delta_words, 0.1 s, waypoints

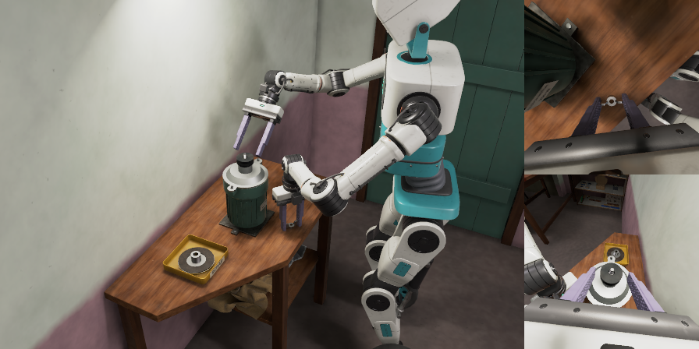R -57 963 1502, -37 68 -63, -87 -1 50, 76. L 89 1238 1437, 0 100 0, 92 0 39, 49. Base. Camera 1252, -1 58 82, 100 1 0

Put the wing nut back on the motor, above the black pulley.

R right 10 up 20 away 30 tipright 1 L up 6 tipright 1 close 4 B499500500
